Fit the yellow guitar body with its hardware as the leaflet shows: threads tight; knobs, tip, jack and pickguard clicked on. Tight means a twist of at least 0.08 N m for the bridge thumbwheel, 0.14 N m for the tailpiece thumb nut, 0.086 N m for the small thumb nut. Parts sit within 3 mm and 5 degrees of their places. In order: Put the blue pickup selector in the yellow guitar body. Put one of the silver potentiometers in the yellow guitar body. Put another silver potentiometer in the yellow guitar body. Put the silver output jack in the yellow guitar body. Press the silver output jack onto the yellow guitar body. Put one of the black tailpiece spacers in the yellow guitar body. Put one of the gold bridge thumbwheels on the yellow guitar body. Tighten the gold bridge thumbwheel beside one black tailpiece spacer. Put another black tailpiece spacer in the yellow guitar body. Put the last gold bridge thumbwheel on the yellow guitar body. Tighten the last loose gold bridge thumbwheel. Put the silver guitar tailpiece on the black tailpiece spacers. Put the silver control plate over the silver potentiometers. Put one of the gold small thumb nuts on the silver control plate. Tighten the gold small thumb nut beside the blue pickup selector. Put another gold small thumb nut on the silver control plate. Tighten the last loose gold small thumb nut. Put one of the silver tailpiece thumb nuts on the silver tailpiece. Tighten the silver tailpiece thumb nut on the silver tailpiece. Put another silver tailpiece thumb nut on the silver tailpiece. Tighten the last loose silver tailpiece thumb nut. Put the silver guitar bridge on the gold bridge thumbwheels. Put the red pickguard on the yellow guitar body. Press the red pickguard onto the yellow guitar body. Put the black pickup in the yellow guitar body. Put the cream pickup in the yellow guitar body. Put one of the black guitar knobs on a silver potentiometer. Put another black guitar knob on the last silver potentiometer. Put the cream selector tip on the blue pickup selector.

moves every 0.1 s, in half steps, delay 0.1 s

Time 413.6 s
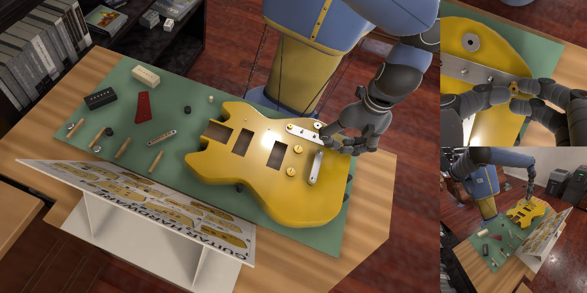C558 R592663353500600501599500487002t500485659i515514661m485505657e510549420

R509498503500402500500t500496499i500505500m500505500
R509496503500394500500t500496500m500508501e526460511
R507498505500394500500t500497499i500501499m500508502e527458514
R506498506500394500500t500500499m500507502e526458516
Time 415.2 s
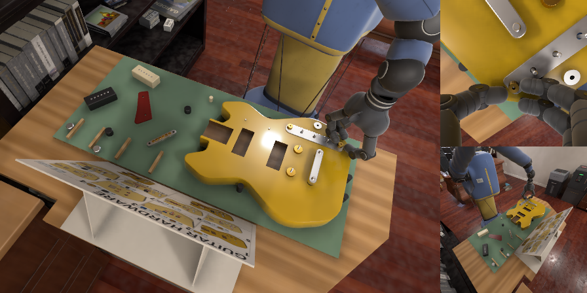C558 R594664356499600500458500591013t500481658i515517660m485517660e527524429

Rt500504500i500495500m500495500
R501498503501502498500t500499500i500500499m500495500
Ri500500499m500495500
R499498502500504500500t500500499i500499499m500500499
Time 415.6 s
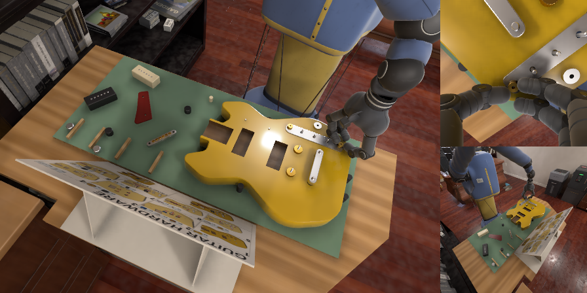C558 R594664357500600500459500591006t500484659i515514660m485510660e526525429

R500498500500514500500t500503498i500496499m500500499
R503498499500528500500t500505498m500499499
R503500499500560500500t500503499m500499500
R501500496500592500500t500503499e473538480
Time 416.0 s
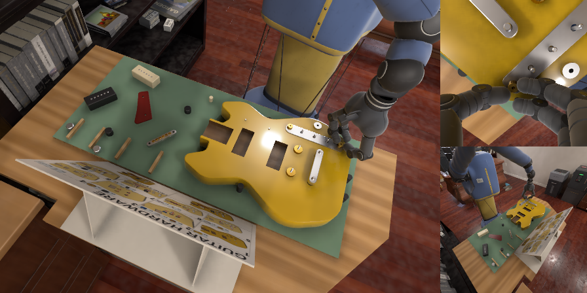C558 R594664356500600500474500597004t500484658i515514660m485509659e525526428

R501500496500606500500t500504498i500496498m500499499
R499500496500608500500t500505498i500495498m500498499
R497500497500606500500t500506497e471548481
R496500499500606500500t500507496i500494497m500498499
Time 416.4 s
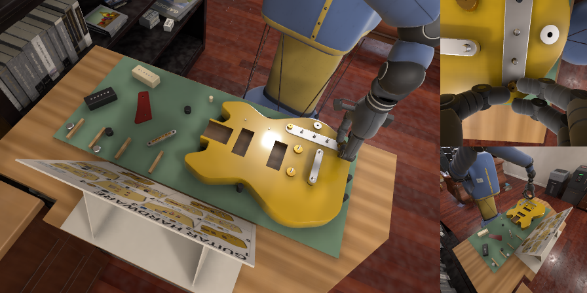C558 R594664355501600500547500588004t500484659i515513660m485508658e518534424

R496500499502606501500t500507496m500498499
R496500501502606501500e476546483
R495500502500606500500
R496500505499606502500
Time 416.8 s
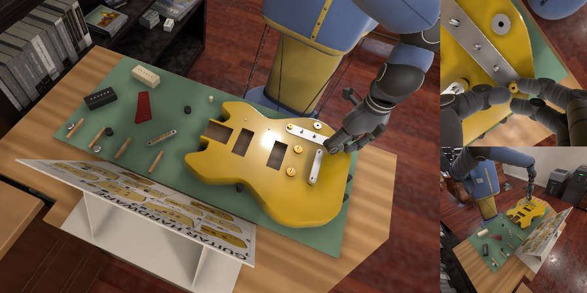C558 R593664353501600501595499530003t500484658i515513660m485506658e513543421

R498500506500580500500i500493496e484532490
R501500504500540500500
hold
hold
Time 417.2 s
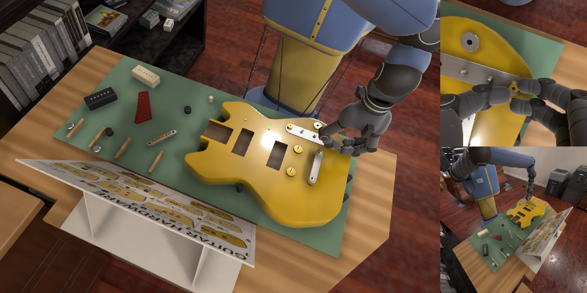C558 R592664353500600500599500484002t500485658i515514660m485506658e510549420

R502498501500500500500
hold
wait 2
R503498503500496500500t500505497i500494497
R505498504500488500500t500502499i500498499
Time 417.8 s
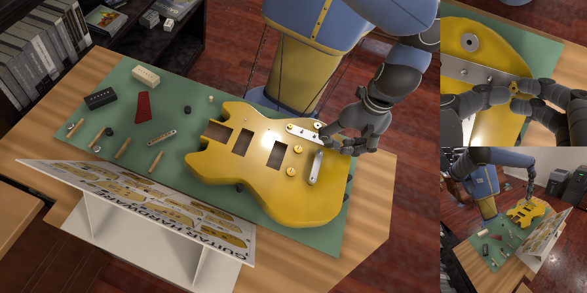C558 R592664353501600500599500484002t500485658i515514660m485506658e510549420

R507498505499454502500t500499500i500501500m500501500
R509498505499420502500t500498500i500502500m500502500
R511498506500400500500t500497500i500504500m500504500e526464509
R511496506500394500500t500496500i500504500m500505500e528458512
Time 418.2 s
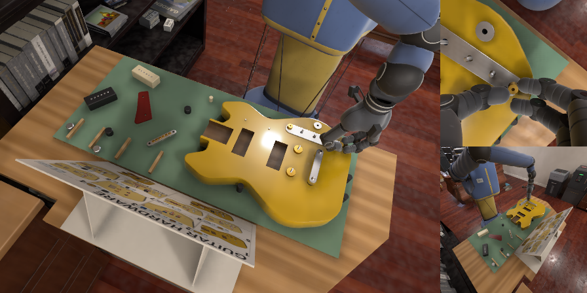C558 R593664354500600500597500524006t500483659i515515660m485507657e512546420

R509496505500394500500i500502500e528460512
R506498506500394500500i500501500e525462513
R502498505500394500500t500501500m500505501e526460516
R502498507500394500500m500505502
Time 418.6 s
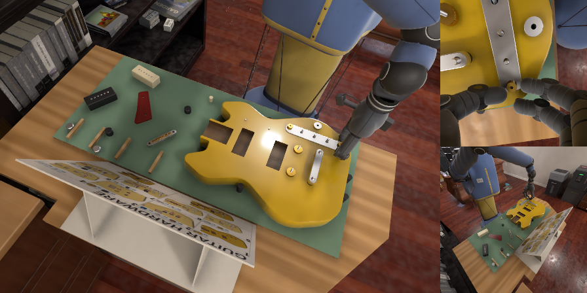C558 R594664355499600501552500585013t500479658i515518660m485511658e518537423

R501498509500392500500m500505502
R501498509500394500500e528462518
R499498508501398498500e529462519
R501498504501434498500
